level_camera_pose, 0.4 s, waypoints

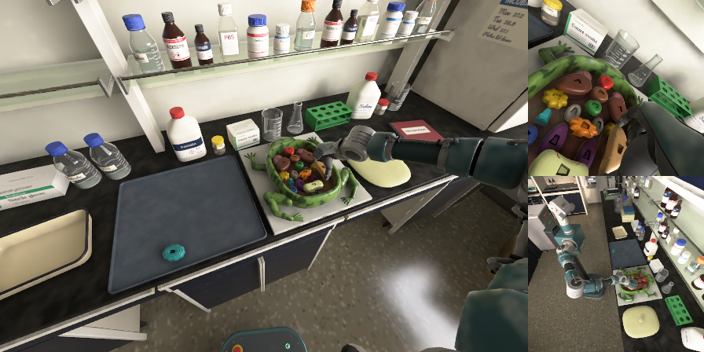R 203 535 495, 0 100 0, -26 0 97, 52, tips 15 1 124, 15 92 125, 6 44 66, -10 42 58, -22 41 53. Base. Head -5 49. Camera 607, 0 76 65, 100 0 0
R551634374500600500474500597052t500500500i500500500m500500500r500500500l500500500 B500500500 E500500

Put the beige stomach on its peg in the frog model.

R551636374500600500474500597037t500508500i500492501m500500501
